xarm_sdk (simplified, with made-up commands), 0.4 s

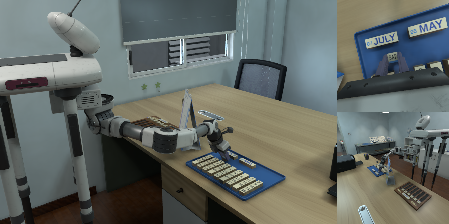R 845 -88 778, 46 10 -88, 21 -98 0, 25. Base. Camera 64 -1351 1558, 33 88 -34, 93 -36 -3
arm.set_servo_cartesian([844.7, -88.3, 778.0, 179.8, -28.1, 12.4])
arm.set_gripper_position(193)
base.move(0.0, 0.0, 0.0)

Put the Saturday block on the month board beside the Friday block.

arm.set_servo_cartesian([816.4, -74.0, 817.3, 179.6, -27.1, 12.5])
arm.set_gripper_position(147)
base.move(0.0, 0.1, 0.0)
